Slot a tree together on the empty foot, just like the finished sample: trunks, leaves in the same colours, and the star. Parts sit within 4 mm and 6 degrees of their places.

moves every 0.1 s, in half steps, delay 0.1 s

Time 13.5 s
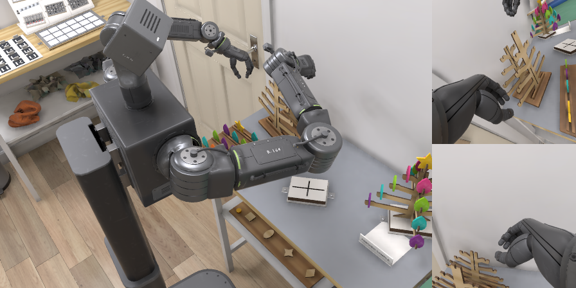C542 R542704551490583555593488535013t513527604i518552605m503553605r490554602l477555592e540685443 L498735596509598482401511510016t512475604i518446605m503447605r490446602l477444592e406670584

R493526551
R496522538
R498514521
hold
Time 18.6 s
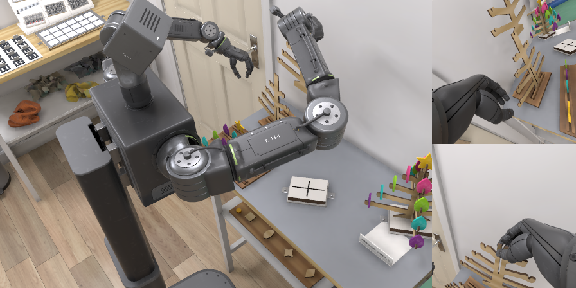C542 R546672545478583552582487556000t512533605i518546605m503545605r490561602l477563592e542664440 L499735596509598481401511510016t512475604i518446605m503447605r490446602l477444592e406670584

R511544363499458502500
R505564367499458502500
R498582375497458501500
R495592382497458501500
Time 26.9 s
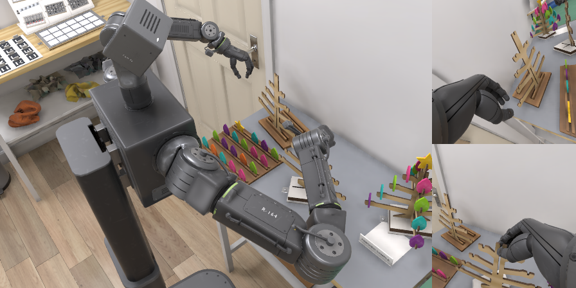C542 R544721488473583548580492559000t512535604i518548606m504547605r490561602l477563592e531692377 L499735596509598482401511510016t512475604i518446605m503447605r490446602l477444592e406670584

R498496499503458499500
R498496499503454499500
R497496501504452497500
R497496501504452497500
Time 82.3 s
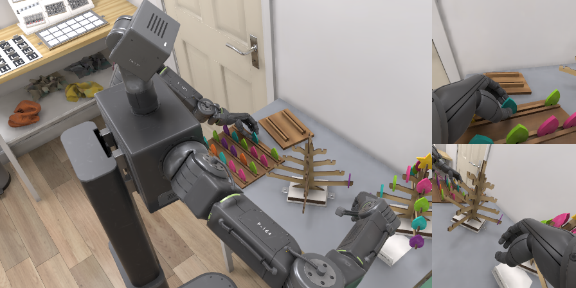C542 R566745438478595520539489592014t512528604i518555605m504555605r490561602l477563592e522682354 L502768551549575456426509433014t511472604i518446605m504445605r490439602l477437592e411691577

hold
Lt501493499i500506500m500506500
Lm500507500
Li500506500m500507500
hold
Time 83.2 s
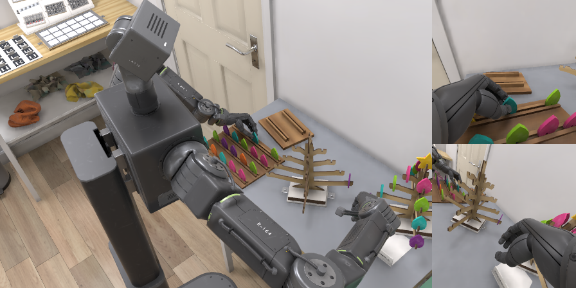C542 R566745438478595520539489592014t512528604i518555605m504555605r490561602l477563592e522682354 L503768551549575456427509433001t511466604i518452606m503452606r490439602l477437592e411691577

Lt501492497
Li499505498m501506497
Lt500495497i499501499m502506496
hold
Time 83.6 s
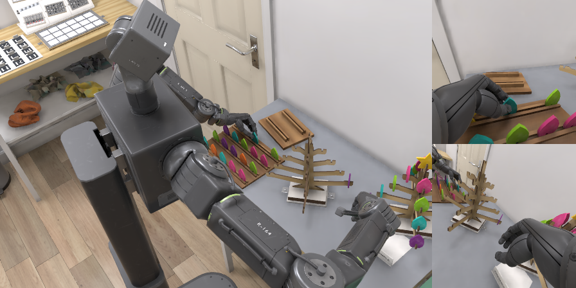C542 R566745438478595520539489592014t512528604i518555605m504555605r490561602l477563592e522682354 L503768551549575456427509433000t511466604i518454606m502453605r490439602l477437592e411691577

hold
Lt500497500i501500500m500499501
Lt500496499i501500499
L498496499t500495499
L500492500t500494499
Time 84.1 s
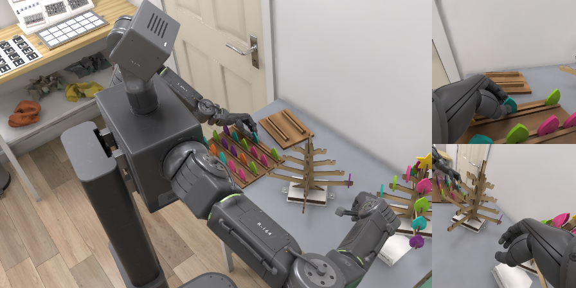C542 R566745438478595520539489592014t512528604i518555605m504555605r490561602l477563592e522682354 L502768551549575456427509433002t511466604i518452606m503452606r490439602l477437592e411691577

L500488500t500493498i500503499m499503499
L500484500t501492497i499505499m499505498e491496500
L500482500e491496500
L505476498
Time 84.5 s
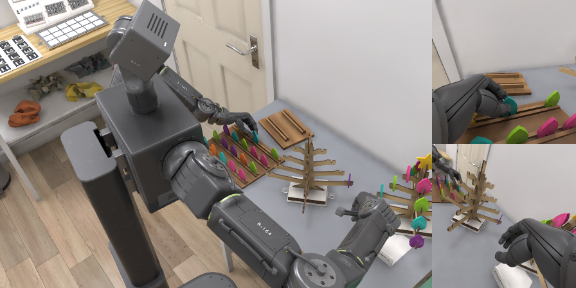C542 R566745438478595520539489592014t512528604i518555605m504555605r490561602l477563592e522682354 L503767551549575456427509433000t511465604i518452605m502452606r490439602l477437592e410691577

L520458497500502500500t500501500i499503500m502502499
L539438496500506500500i500504499m502502498
L566422492500512500500t499500499i500505499m502503497
L588416488501520498500t500497498i500505498m502503497
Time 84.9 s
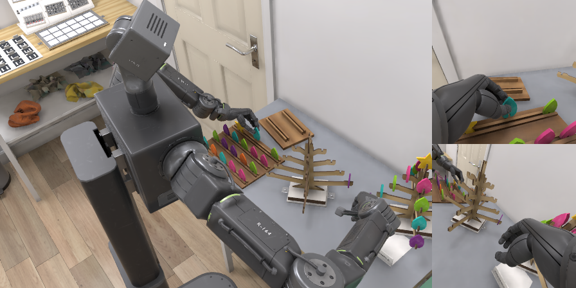C542 R566745438478595520539489592014t512528604i518555605m504555605r490561602l477563592e522682354 L505761551549575455426509433002t511467604i517453606m503453605r489439602l477437592e410689578

L608418485501526498500t500495497
L621422485500532500500t501491497i500501499m500502500
L630428481500536500500
L632432477501538498500
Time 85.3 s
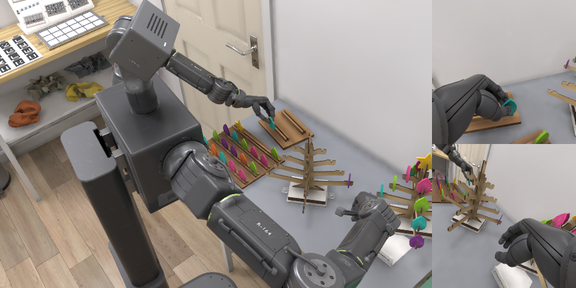C542 R566745438478595520539489592014t512528604i518555605m504555605r490561602l477563592e522682354 L524748548542575448417508445001t511467603i518454605m505453604r490439602l477437592e427680580

L630436467501538498500
L627438456501540498500
L620444437501540498500
L608450419501542498500e636450439
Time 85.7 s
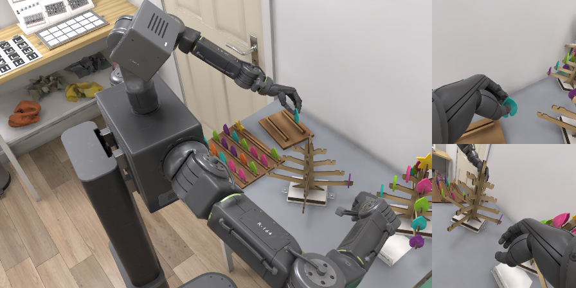C542 R566745438478595520539489592014t512528604i518555605m504555605r490561602l477563592e522682354 L542739543531574441408509462000t511466603i518453605m505453605r490439602l477437592e444672578

L593462397501542498500e621468433
L574472381500540500500e609484431
L554482368500538500500e592494433
L540490360501538498500
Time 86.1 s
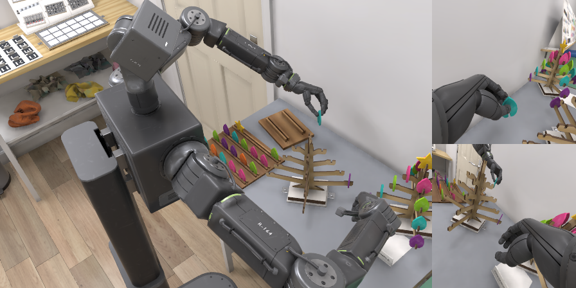C542 R566745438478595520539489592014t512528604i518555605m504555605r490561602l477563592e522682354 L558733529517574435402509485000t511466603i518453605m505453605r490439602l477437592e465665568

L527500358501534498500
L521506362501532498500
L515514374500526500500
L512518388500522500500
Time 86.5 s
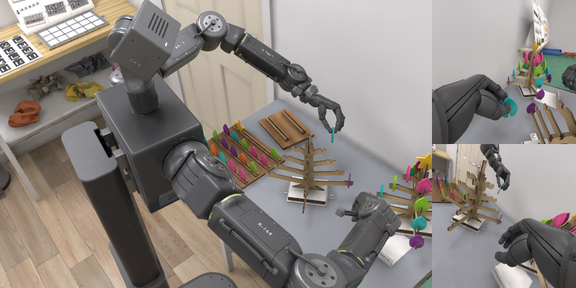C542 R566745438478595520539489592014t512528604i518555605m504555605r490561602l477563592e522682354 L564732506504575434401509505000t511466603i518453605m505453605r490439602l477437592e477666557

L507524406
L503524422
L500524444
L498522461
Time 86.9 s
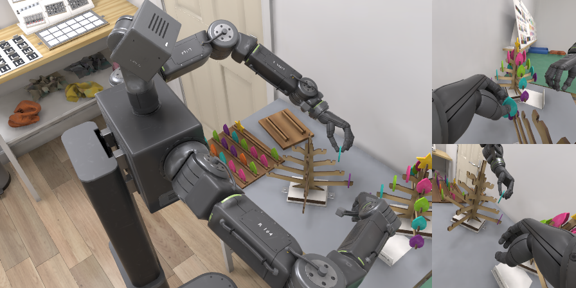C542 R566745438478595520539489592014t512528604i518555605m504555605r490561602l477563592e522682354 L566736490497575434401509514000t511466603i518453605m505453605r490439602l477437592e485669549

L496516478
hold
hold
hold
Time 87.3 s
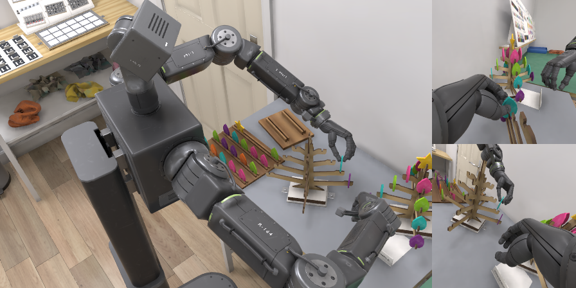C542 R566745438478595520539489592014t512528604i518555605m504555605r490561602l477563592e522682354 L566739485497575434401509514000t511466603i518453605m505453605r490439602l477437592e486672546

L497498501
hold
L497498501499502497500
L496498500501502494500
L493500501500502491500
L493504501500502491500
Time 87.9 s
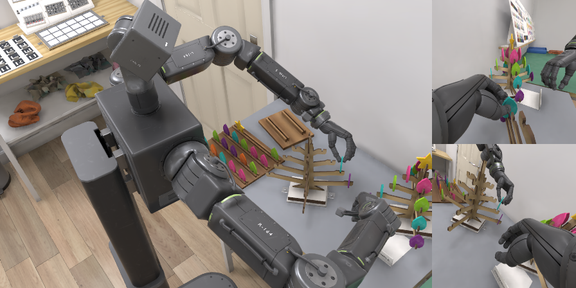C542 R566745438478595520539489592014t512528604i518555605m504555605r490561602l477563592e522682354 L566739485498575434402510515000t511466603i518453605m505453605r490439602l477437592e486672546

L495510502
L497514501
L497518501
L496522500
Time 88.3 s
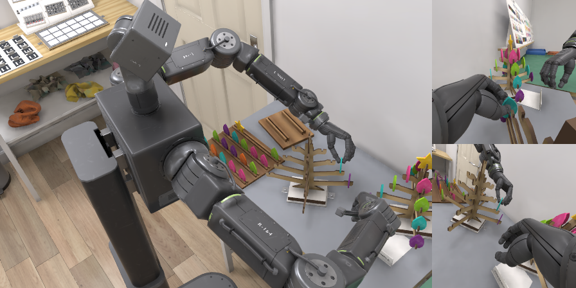C542 R566745438478595520539489592014t512528604i518555605m504555605r490561602l477563592e522682354 L565741485500575434402514516000t511466603i518453605m505453605r490439602l477437592e485675548

L497522501
L497518501
L497514501
hold
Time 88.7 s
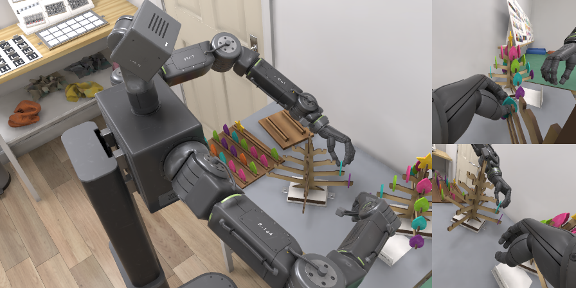C542 R566745438478595520539489592014t512528604i518555605m504555605r490561602l477563592e522682354 L565744485500575434402514516000t511466603i518453605m505453605r490439602l477437592e485678547

hold
hold
hold
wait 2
L495498502
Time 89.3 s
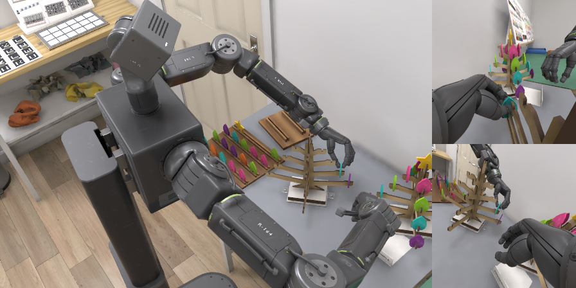C542 R566745438478595520539489592014t512528604i518555605m504555605r490561602l477563592e522682354 L565745485500575434402514516000t511466603i518453605m505453605r490439602l477437592e485679547

hold
hold
hold
Lt499509501i500494500m500493500
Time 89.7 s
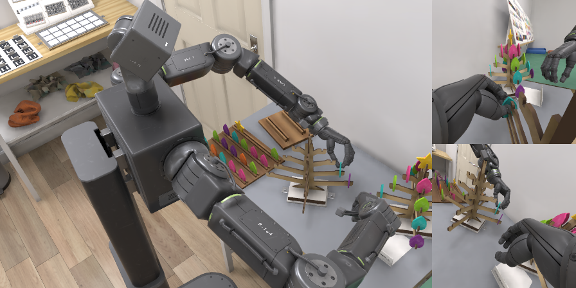C542 R566745438478595520539489592014t512528604i518555605m504555605r490561602l477563592e522682354 L565745485500575434402514516000t511466603i518453605m505453605r490439602l477437592e485679547

Lt499515501
Lt499518501i499494500m501494499
Lt500506501i500495500m500496500
Lt500496500i500498500m499498500
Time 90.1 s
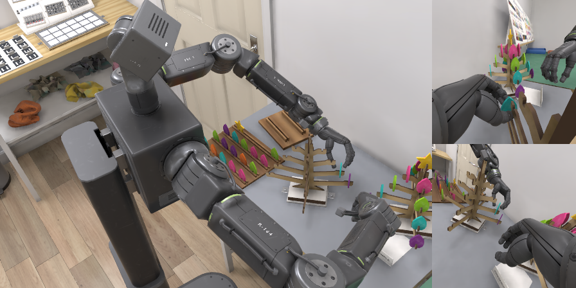C542 R566745438478595520539489592014t512528604i518555605m504555605r490561602l477563592e522682354 L565745485500575434402514516021t510480604i517447605m505446604r490439602l477437592e485679547

Lt500492500m499500501
Lt500493499
Lm499501500
hold
hold
